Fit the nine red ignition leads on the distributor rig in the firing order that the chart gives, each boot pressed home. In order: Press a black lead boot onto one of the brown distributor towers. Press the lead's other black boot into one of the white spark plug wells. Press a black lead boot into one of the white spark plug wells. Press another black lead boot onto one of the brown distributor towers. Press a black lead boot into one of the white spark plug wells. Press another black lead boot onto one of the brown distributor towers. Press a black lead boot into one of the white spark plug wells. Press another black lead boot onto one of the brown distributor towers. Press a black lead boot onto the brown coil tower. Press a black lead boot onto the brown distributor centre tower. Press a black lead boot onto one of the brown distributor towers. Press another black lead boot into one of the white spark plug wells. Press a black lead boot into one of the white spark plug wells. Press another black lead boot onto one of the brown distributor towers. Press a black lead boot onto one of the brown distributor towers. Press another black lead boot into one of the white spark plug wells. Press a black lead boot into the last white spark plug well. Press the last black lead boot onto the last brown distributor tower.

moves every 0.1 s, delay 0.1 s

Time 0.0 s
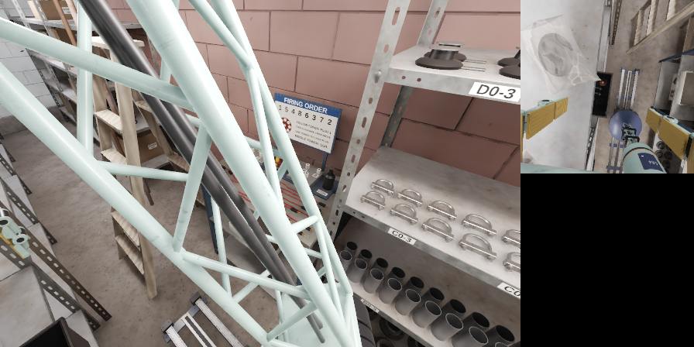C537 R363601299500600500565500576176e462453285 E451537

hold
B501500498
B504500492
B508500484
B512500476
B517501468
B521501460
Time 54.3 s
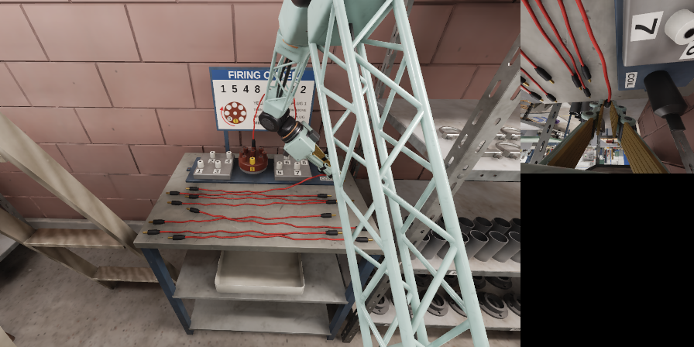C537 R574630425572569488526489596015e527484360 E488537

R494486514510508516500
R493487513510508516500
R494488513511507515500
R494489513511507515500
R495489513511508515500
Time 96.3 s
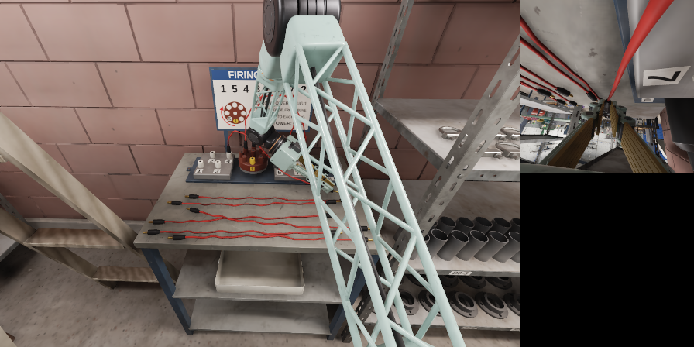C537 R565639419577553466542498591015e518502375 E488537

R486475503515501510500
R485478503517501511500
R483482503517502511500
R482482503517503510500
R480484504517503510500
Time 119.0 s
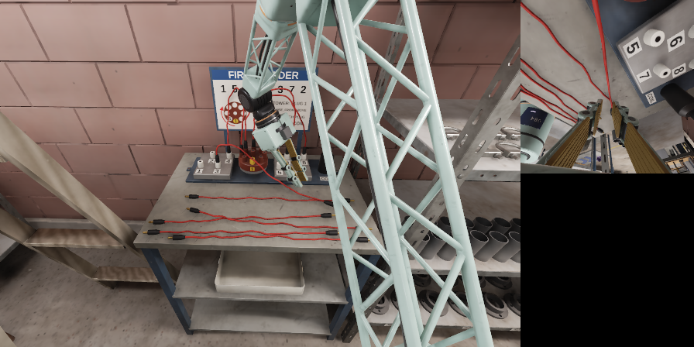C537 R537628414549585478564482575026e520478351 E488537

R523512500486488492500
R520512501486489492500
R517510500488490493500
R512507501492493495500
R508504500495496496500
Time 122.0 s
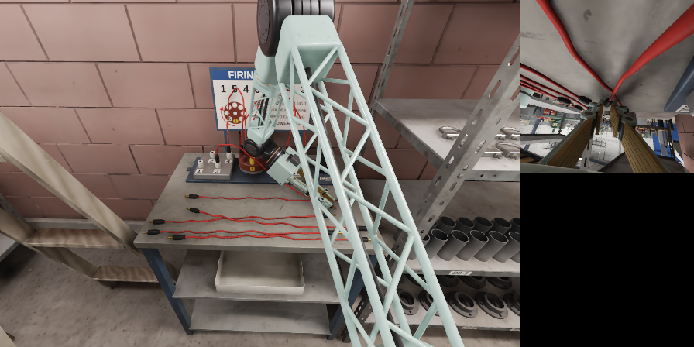C537 R562645403576550458548500587017e515504376 E488537

hold
hold
R499496500
R498491501
R496481503502499502500
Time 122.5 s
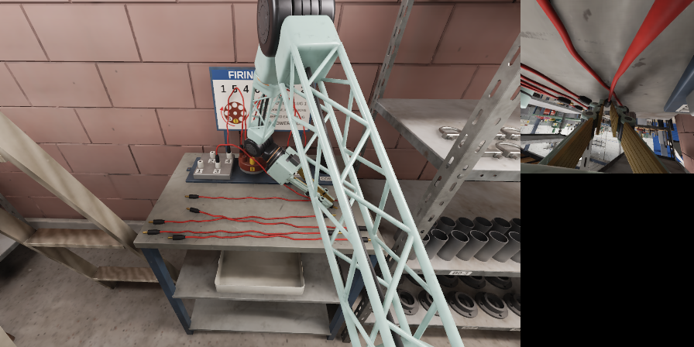C537 R562645402576550458548500587015e515504375 E488537

R494473504504500505500
R493469505507500509500
R493470507510500512500
R492473508512500515500
R491476509512500516500
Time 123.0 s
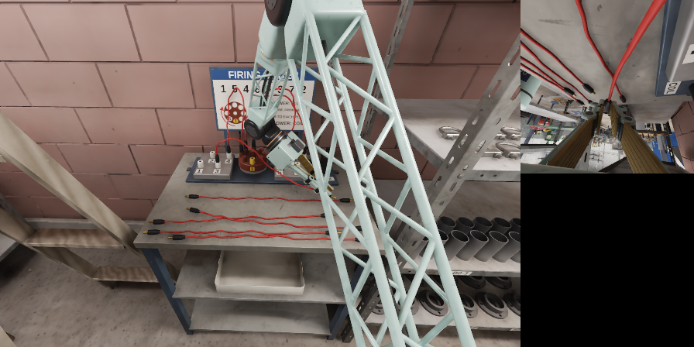C537 R559632405570562464548497588015e519488363 E488537

R489478511512500517500
R488480513512499517500
R487481514512499517500
R486483515512499517500
R484485517512499518500
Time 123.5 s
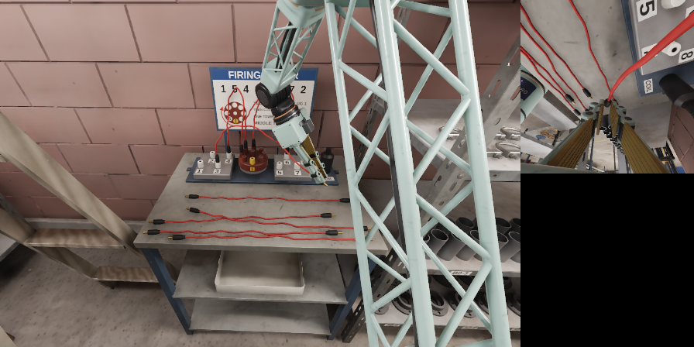C537 R554620411550584480548492587015e530469342 E488537

R484486518512499518500
R483486520511499518500
R481487521511498519500
R481489523511498519500
R480490524511499519500
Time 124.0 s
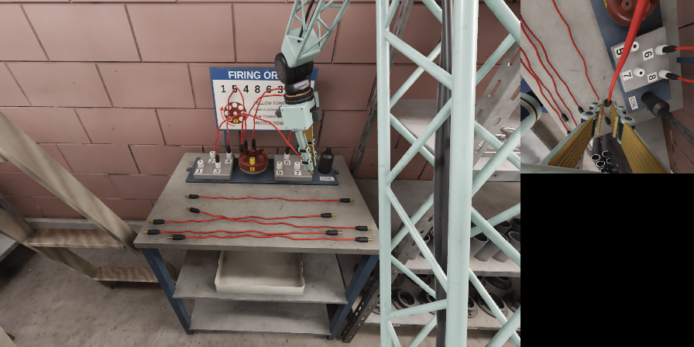C537 R545613421523597499549490586015e539460328 E488537

R478491527510499520500
R477492529510499520500
R476493531510499520500
R474495534509499520500
R473496537508499521500
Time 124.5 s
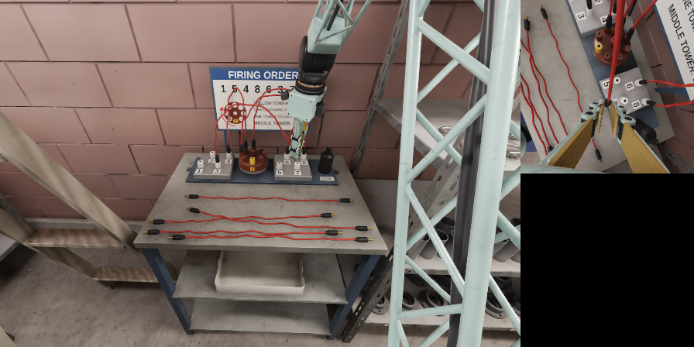C537 R533608435491598515551491586015e545458325 E488537

R471498540508500521500
R469499541507500519500
R467502540506500516500
R466505534504500511500
R467507527503500507500
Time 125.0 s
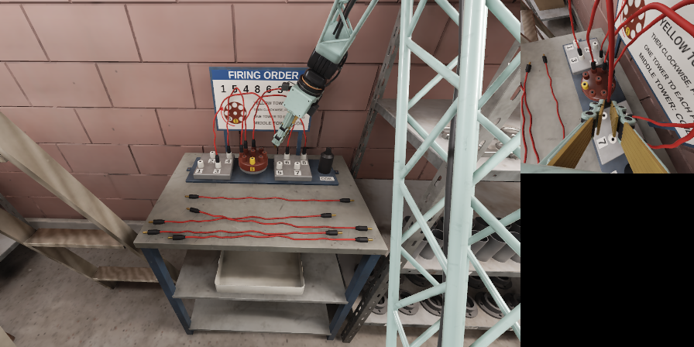C537 R518607454463590524552498585015e549464336 E488537

R473509519502501504500
R480510513
R488508506
R495505502
R499504500
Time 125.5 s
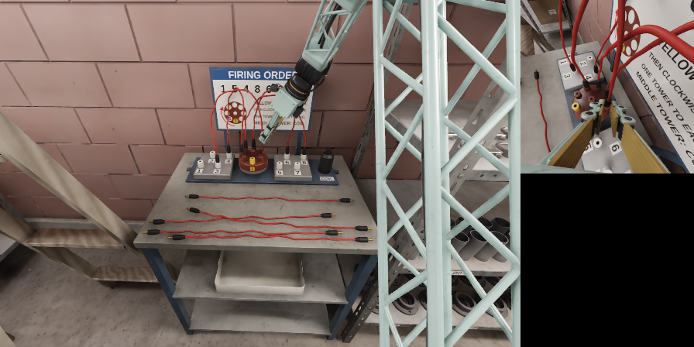C537 R506610464458587526552500585015e545470344 E488537

hold
hold
hold
hold
hold
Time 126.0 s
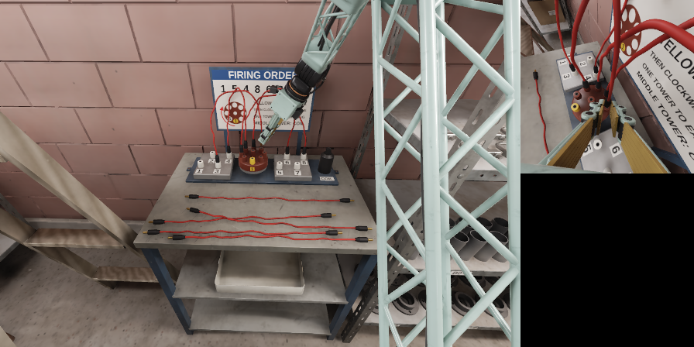C537 R505611464457586527553500585015e545470345 E488537

R501503499501500499500
R501507499502501499500
R500509500502502499500
R498508501
R498507501
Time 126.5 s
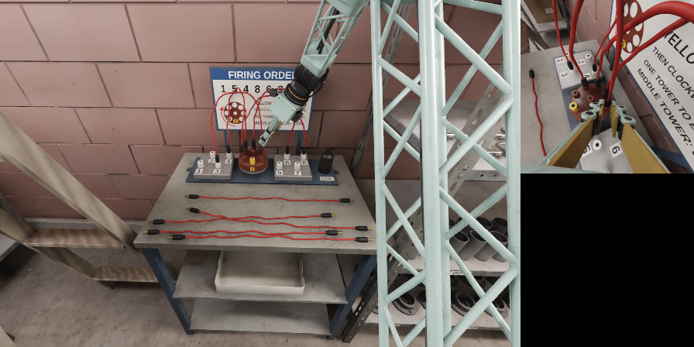C537 R505614464458586529554497584015e545470345 E488537

R500506500
hold
hold
hold
hold
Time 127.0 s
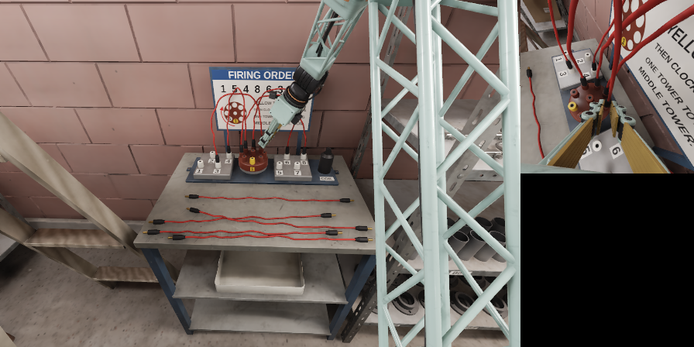C537 R505616464459586530554497584015e545471346 E488537

R499507499
R500512499
R500516499
R500514499
R499514500
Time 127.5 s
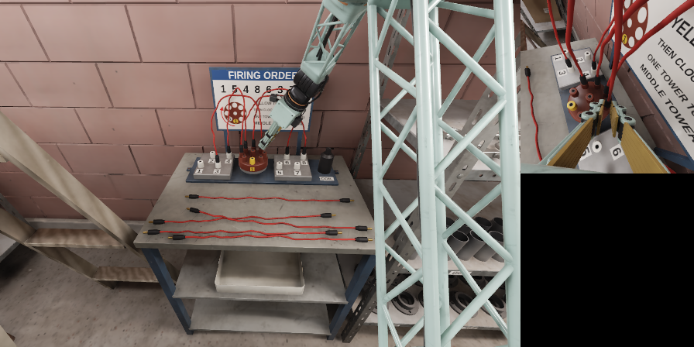C537 R505618464458585531554497584015e545472347 E488537

R499509500
R499503499
R500498499
R500497499
hold
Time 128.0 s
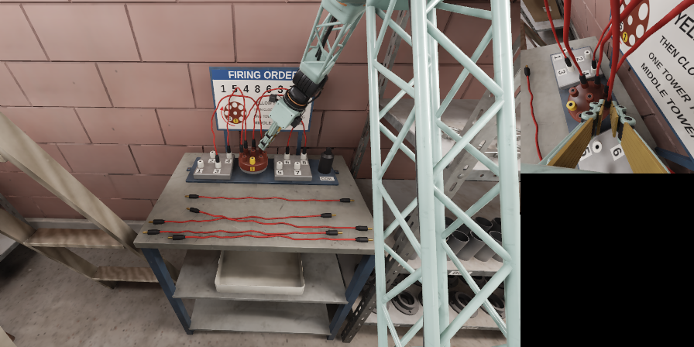C537 R505619464459586529554497584015e545472347 E488537

R500497499
hold
hold
hold
hold
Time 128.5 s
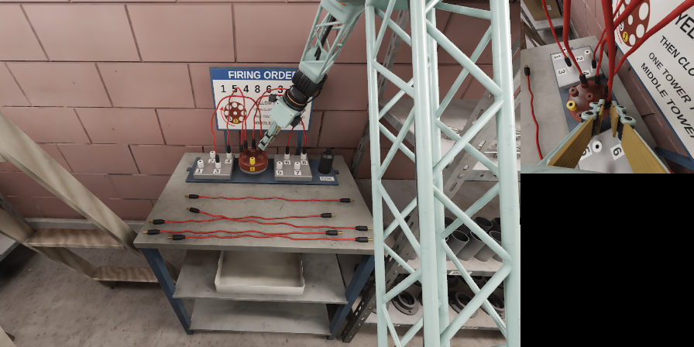C537 R505619464459586529554497584015e544472347 E488537

hold
R500498499499499500510
R500499499500499500507
R502498498
R505496497
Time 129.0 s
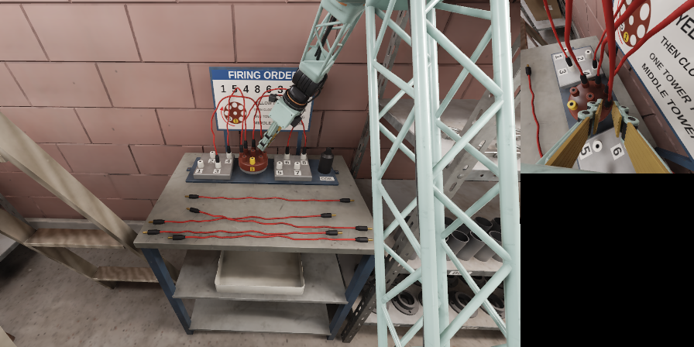C537 R505619464459586529553497585026e544472347 E488537

R512491492
R518487487
R525486481499500498500
R528488478497498495500
R526493475496496490500
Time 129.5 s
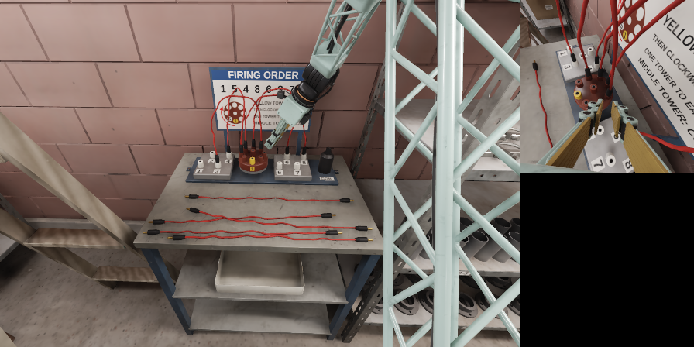C537 R514613457460587529553496584023e548467341 E488537

R525498475494495486500
R522502475493495482500
R522504477493495481500
R521504476493494480500
R522506477493494480500
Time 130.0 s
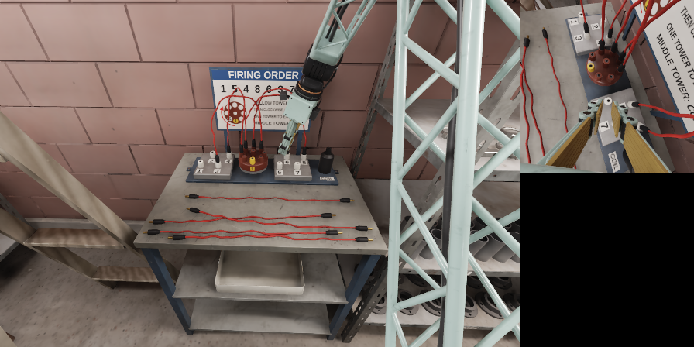C537 R526613444481596519544491589023e547463333 E488537

R521508477493494480500
R521508477493495480500
R521508477493495480500
R521510478493494480500
R522512478493494480500
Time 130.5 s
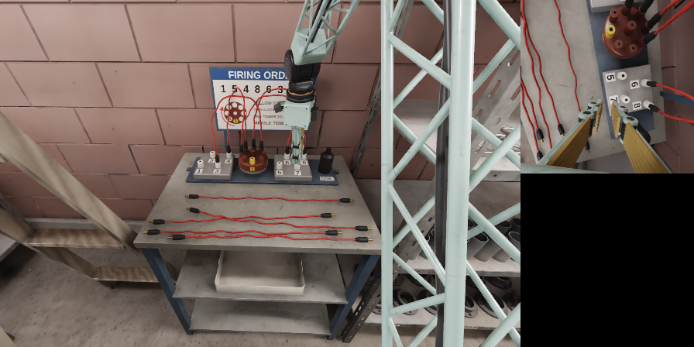C537 R538616432511599508531489594023e540462331 E488537

R522513478493495479503
R521513478493495479500
R521514478493494480500
R521515479493494480500
R522517479493495480500
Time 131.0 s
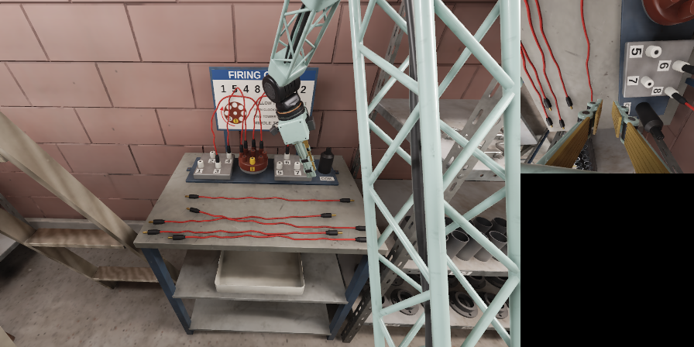C537 R548622422538592501519491598026e533465335 E488537

R521518480494495480500
R521518479494494480500
R519518481494494481500
R517517484495495483500
R512512489496497488500
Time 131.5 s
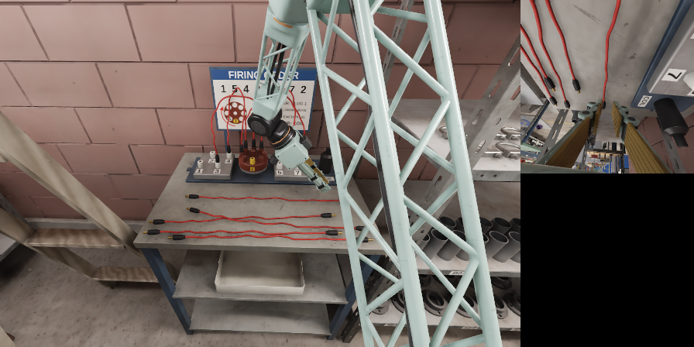C537 R560632410568574498506498600025e523473345 E488537

R507508493498498492500
hold
hold
hold
hold
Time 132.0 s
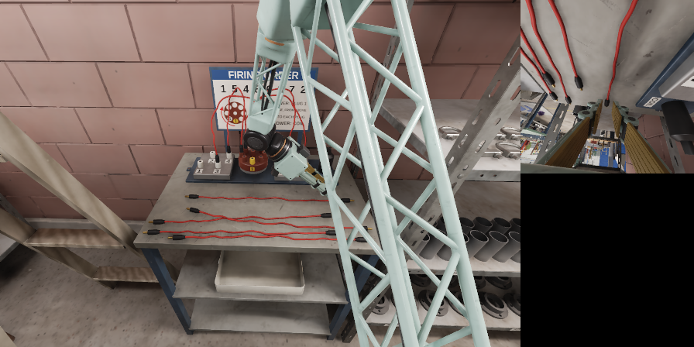C537 R563635408574567498503499600026e518478350 E488537

R505502500499500498500
R512504500499500495500
R523508500499499491500
R530509499500499487500
R531513500500499487500
R526514499500499489500
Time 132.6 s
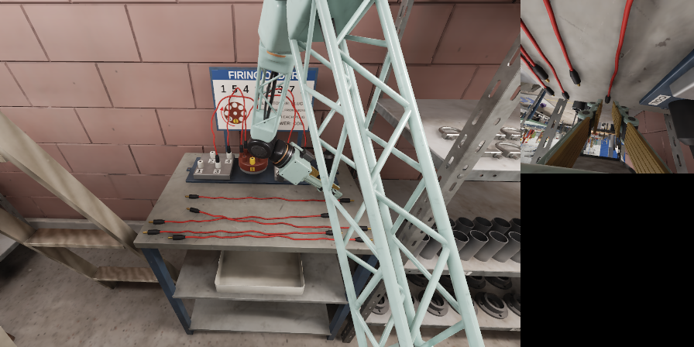C537 R571638408581558498502501600026e518484357 E488537

R518514499
R510514500500499497500
R504510500
R501506500
R500501499
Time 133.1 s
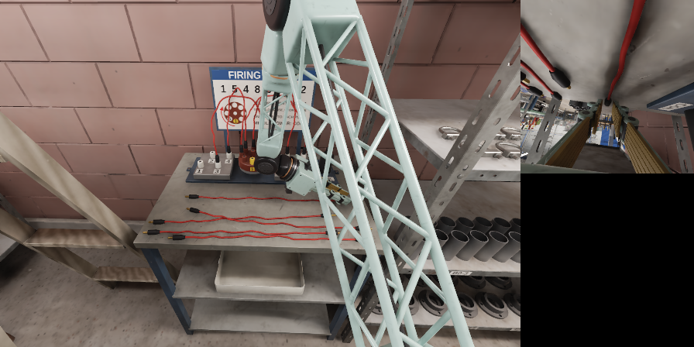C537 R579644407587550498502501600026e518493367 E488537

hold
hold
R500500500500500500474
hold
hold
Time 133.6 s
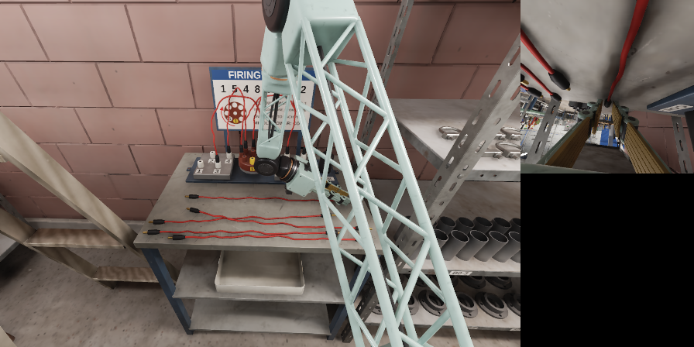C537 R580645407587550499501501600026e518493367 E488537

hold
hold
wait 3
R499496500
R498491500
R496484502502502502500
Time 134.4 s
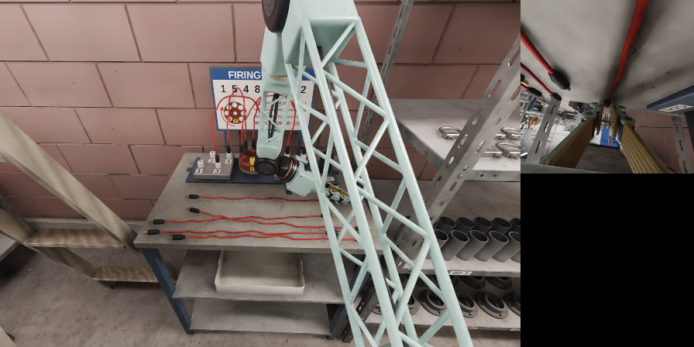C537 R579645407587550499501501600015e518493367 E488537

R495478505503503504500
R496476509505506507500
R498478513508508510500
R500481515509510512500
R501482515510510512500
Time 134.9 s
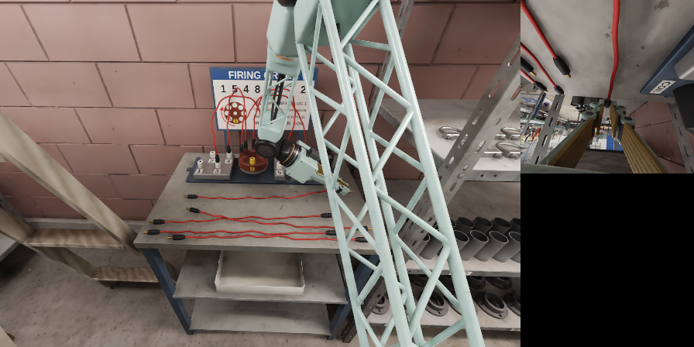C537 R577634411582558496509494599015e523483358 E488537

R501483516511509513500
R501483514511509513500
R501483514511509513500
R501484514511510513500
R501485513511510513500
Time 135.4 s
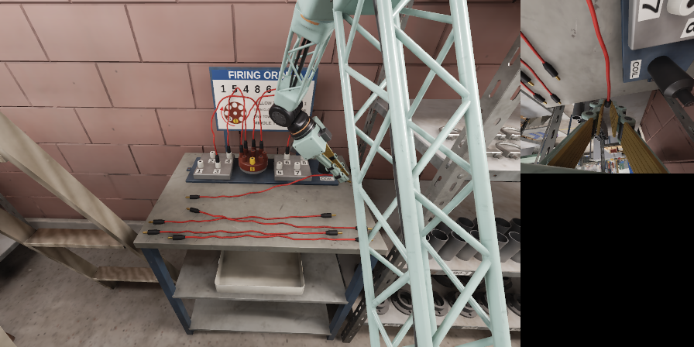C537 R578625419566575495530480593015e534472347 E488537

R500485512511510514500
R500485513511509514500
R500486512511509514500
R500487511511510513500
R501487510511510513500
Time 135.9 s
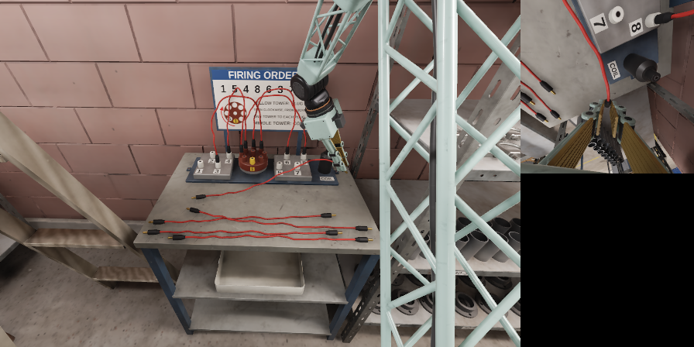C537 R578618425548588500549473583015e544465336 E488537

R500487510511510513500
R501487510511510514500
R500488509511510514500
R501489508511509514500
R500490508511509514500
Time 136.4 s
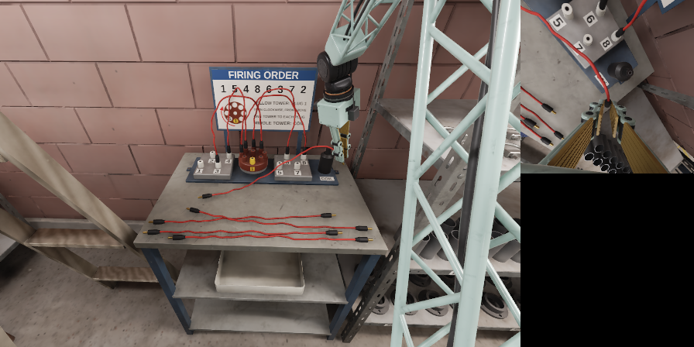C537 R578611431526596511572473564015e552459327 E488537

R500489507511510513500
R500490507511510514500
R500491506511509514500
R500491506511509514500
R499491506511510514500
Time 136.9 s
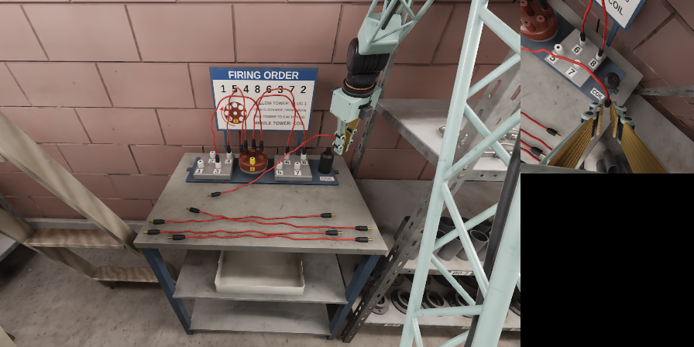C537 R578605435507596527587481545015e558455317 E488537

R500492504510510513500
R500493505510509513500
R498496509510508512500
R497498515508507510500
R495503522505504506500
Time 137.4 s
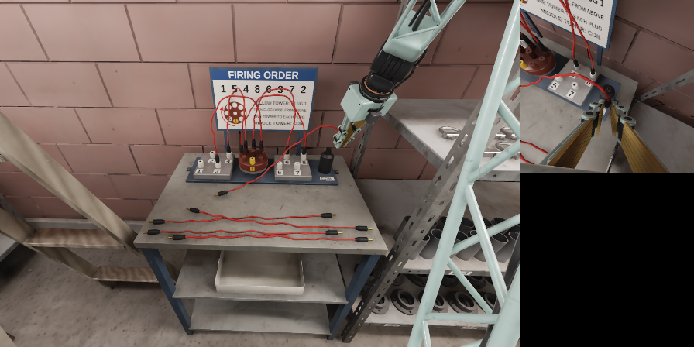C537 R577601439492589544596495527015e563452311 E488537

R494506527503502503500
R494509525
R495508519
R496506511
R498504505
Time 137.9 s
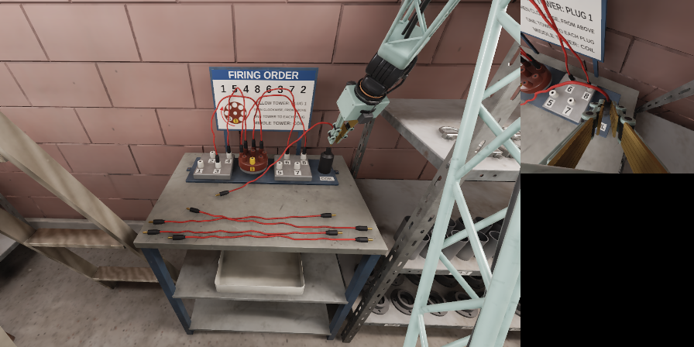C537 R575604450489587548597500523015e564456320 E488537

hold
hold
R500500500
hold
hold
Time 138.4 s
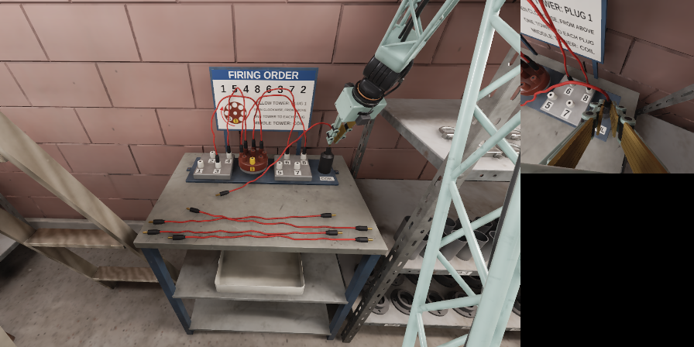C537 R575605451489586549597499523015e564457321 E488537

hold
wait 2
R500504499500500501500
R500508499
R500510500
R500510500
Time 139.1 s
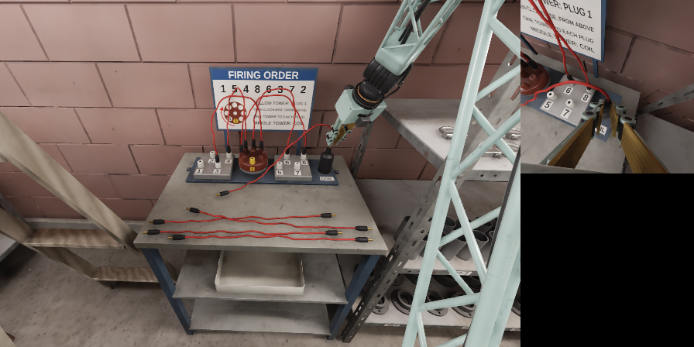C537 R575607451488586549597500523015e565457322 E488537

R500507500
hold
hold
hold
R500507500
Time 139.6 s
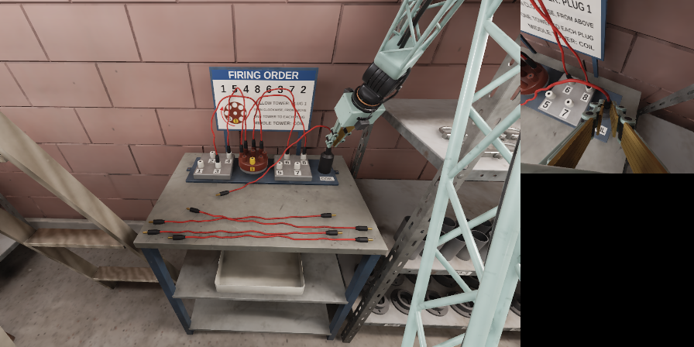C537 R575609451488586549597500523015e565458323 E488537

R500513500
R500516500
R500515500
R500513500
R500510500
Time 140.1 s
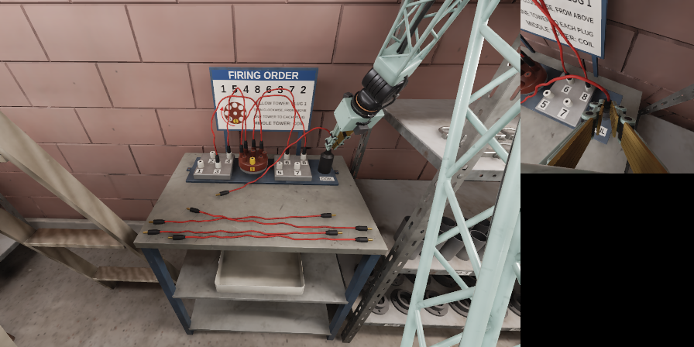C537 R575612452488585551597500523015e566459325 E488537

R500504500
R500499500
R500498500
hold
hold
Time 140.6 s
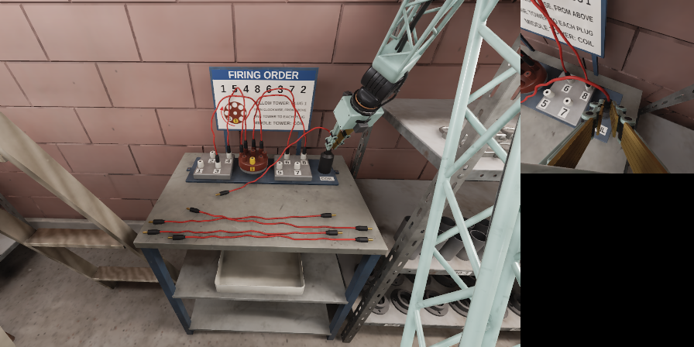C537 R574612451488587549597500523015e566459325 E488537

R500499500501500500510
R500500500
R501498498
R501496494
R503491486
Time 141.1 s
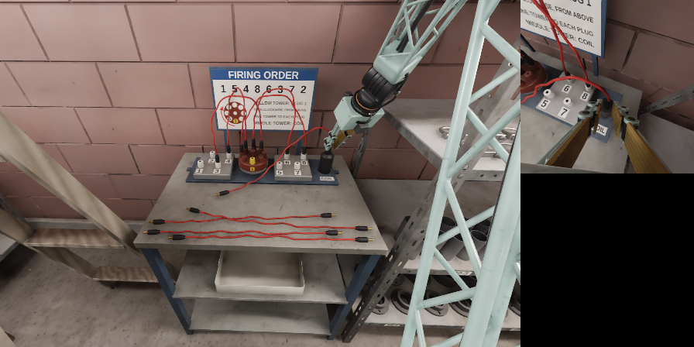C537 R575612451488586549597500523025e566459325 E488537

R504487478499501500500
R501486471498502501500
R494489470496504502500
R483495475493507503500
R474499481490510504500
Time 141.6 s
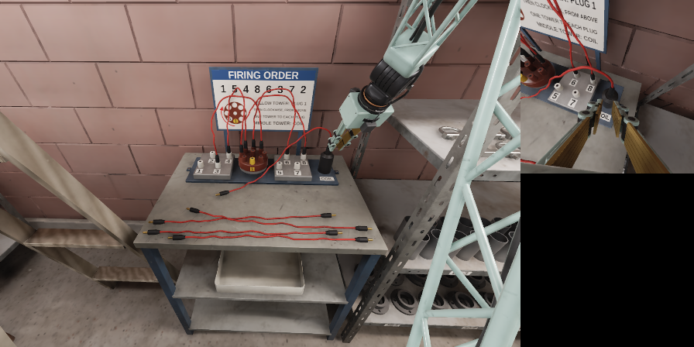C537 R574606438489587548598503518025e564454314 E488537

R467504485488512505500
R464505486487513506500
R462505488487513506500
R461506489487514506500
R461508490487514507500
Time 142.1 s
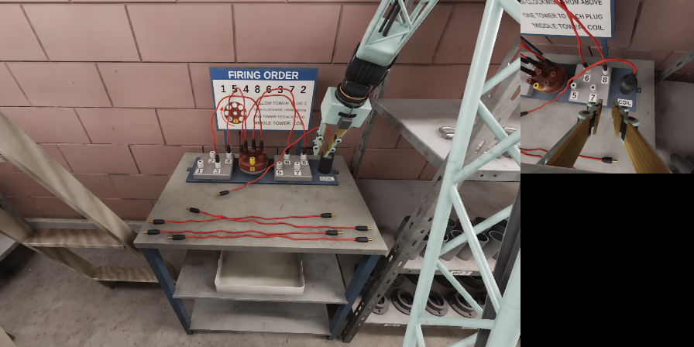C537 R557607431490594533599513494025e556452312 E488537

R461508491487513507500
R461510491487513507500
R460510492488514507500
R460511493488514508500
R460512493488513508500
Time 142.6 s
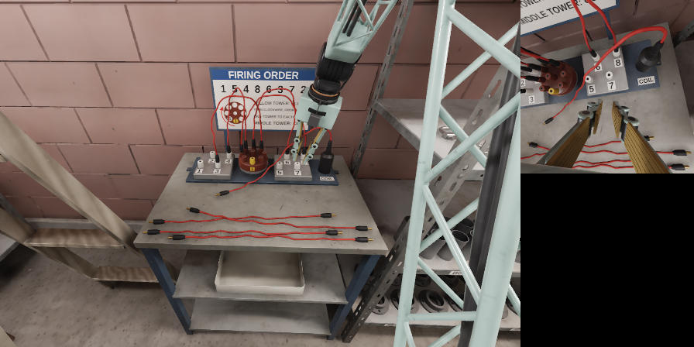C537 R536611426486598515592518465025e549455319 E488537

R461512494488513508500
R461512495488514508500
R461514497488514508500
R460515497487514508500
R461515498488514508500
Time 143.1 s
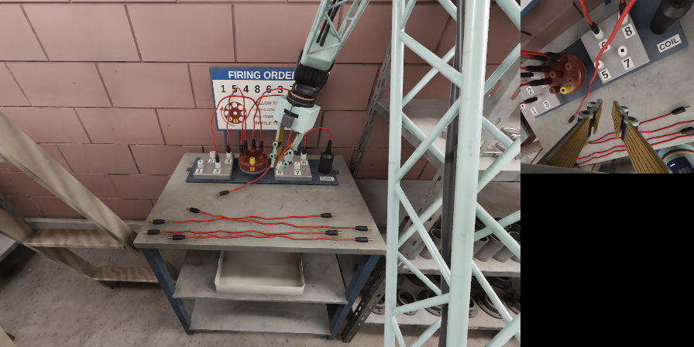C537 R516618423477597499578518440025e543461330 E488537

R461516498488514509500
R461517499489514509500
R461518500488514508500
R460519501488514508500
R461519502489514508500
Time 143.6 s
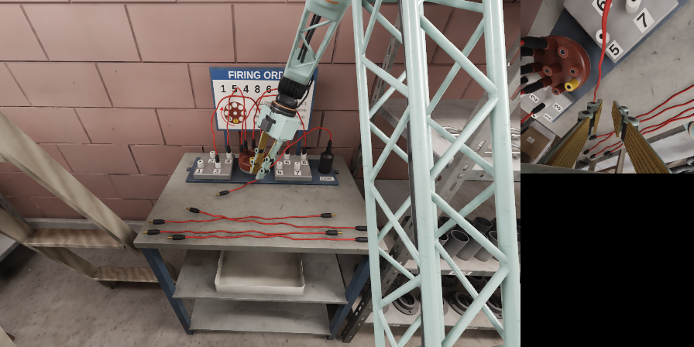C537 R496626422465593486558510419025e538470344 E488537

R464519502489513508500
R467517502490512508500
R475513503493510507500
R484509501496507505500
R492503501
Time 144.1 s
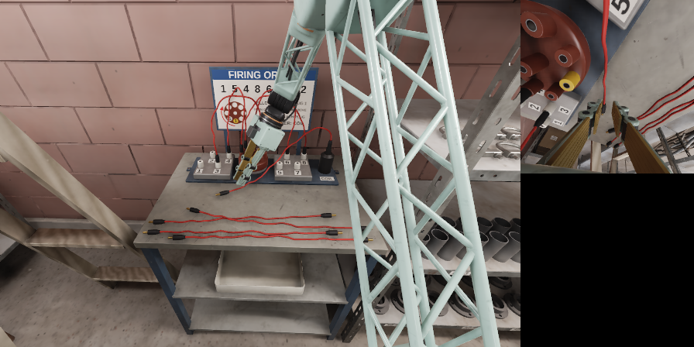C537 R480634423453586479539500408025e533479356 E488537

hold
hold
hold
R496502498499500503500
R490504496498500505500
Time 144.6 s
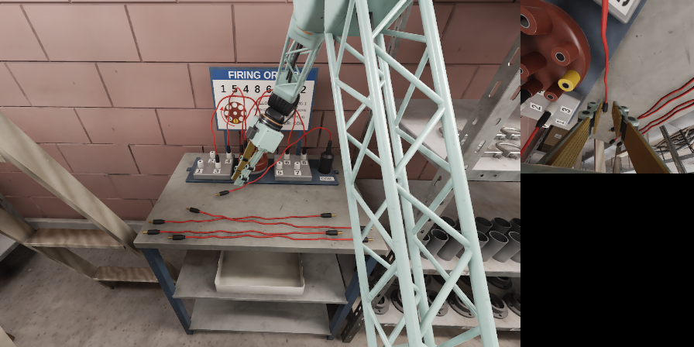C537 R479635423451585480538500407025e533480357 E488537

R481508494496500509500
R474510492495500512500
R475514493496500512500
R479515493497500510500
R487514495498501506500
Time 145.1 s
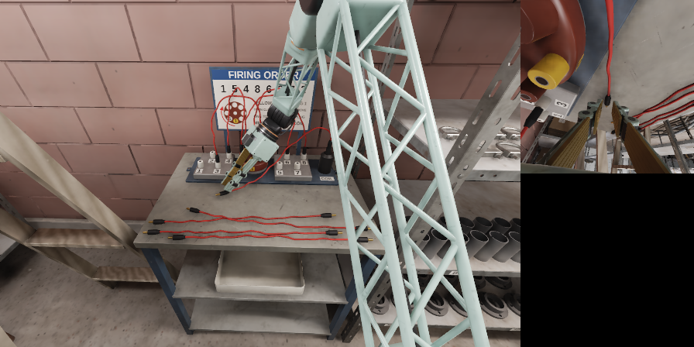C537 R469639420440576475538500408025e532487364 E488537

R493513497499501503500
R497508499
R499505500
hold
R500500500
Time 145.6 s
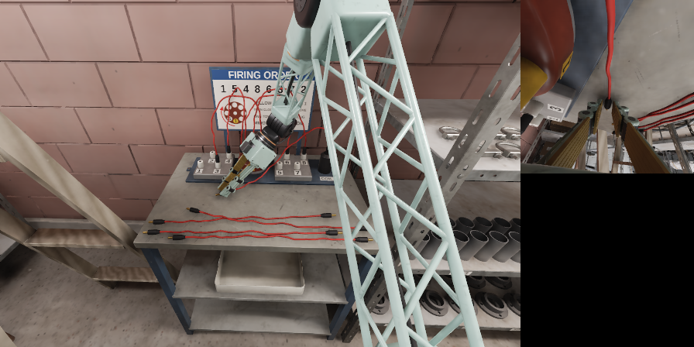C537 R465645419435572474537500407025e531492368 E488537

hold
R500500500500500500475
hold
hold
hold
hold
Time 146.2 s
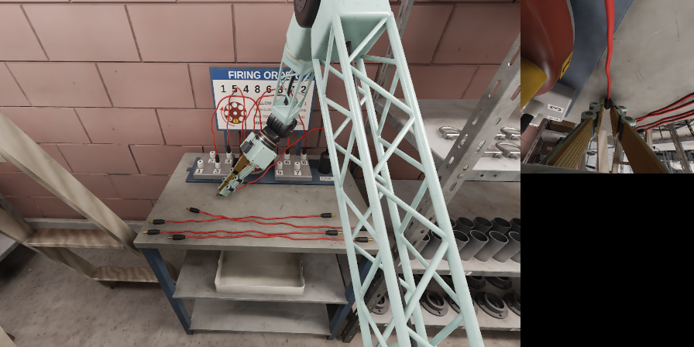C537 R465645419435572474537500407016e531492368 E488537

hold
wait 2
R501496500
R502491501
R504482501502500498500
R504475502504500496500
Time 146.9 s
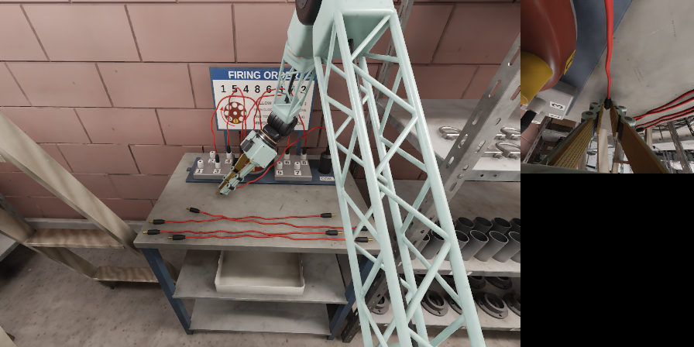C537 R466642419435572474537500407015e531490367 E488537

R504469501507500493500
R503469501510499490500
R502471500513500487500
R501474501515500486500
R501476501515500486500
